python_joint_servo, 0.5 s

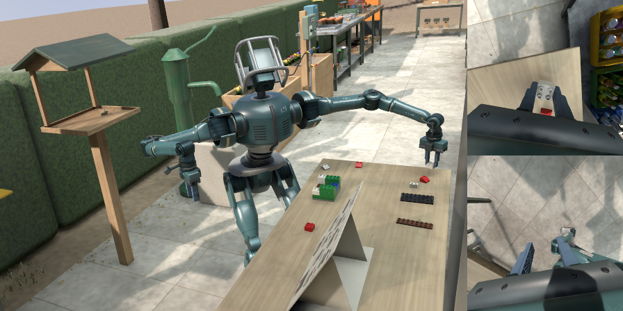R joints 116 114 -107 135 -92 102 -76, 235 -425 136, 1 0 -100, -99 -14 -1, 46. L joints 101 81 -122 54 -76 74 -101, 357 692 50, -1 0 -100, 95 31 -1, 31. Torso joints 298. Base. Camera 1750 -723 917, -88 29 -38, 35 93 -10
right.servo_j([2.026, 1.989, -1.863, 2.363, -1.610, 1.780, -1.320])
right.gripper.move(0.046)
left.servo_j([1.763, 1.418, -2.126, 0.948, -1.335, 1.300, -1.761])
left.gripper.move(0.031)
torso.move(0.298)
base.move(0.000, 0.000, 0.000)

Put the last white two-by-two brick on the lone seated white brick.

left.servo_j([1.871, 1.651, -1.989, 1.662, -1.606, 1.461, -1.501])
left.gripper.move(0.000)
